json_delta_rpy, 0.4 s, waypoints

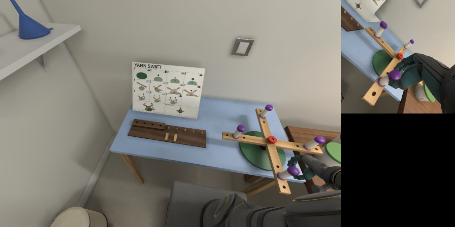R 252 -241 171, 4 4 -100, 100 1 4, 28, tips 12 19 105, 18 59 106, 3 60 105. Base. Camera 15 171 683, 64 11 -76, 17 -99 0

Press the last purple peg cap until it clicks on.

{"arm": {"position": {"x": 0.0, "y": 0.1, "z": 0.0}, "grip": 0.47, "thumb": {"thumb_x": 0.0, "thumb_y": -4.5, "thumb_z": 0.0}, "index": {"index_x": 0.0, "index_y": 5.4, "index_z": -0.4}, "middle": {"middle_x": 0.2, "middle_y": 4.9, "middle_z": -0.1}}, "base": {"forward": -0.1, "left": -0.1, "turn_left": 0.0}}
